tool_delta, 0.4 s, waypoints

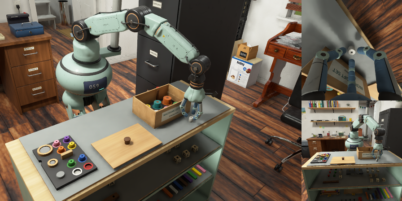R 236 657 977, 1 100 -1, -49 0 -87, 33, tips 0 -24 147, 22 12 147, -21 12 147. Base. Camera 1506, 3 52 85, 100 -6 0

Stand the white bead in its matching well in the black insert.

R500500515500500500487t500507500i495497500m505497500 B500500500
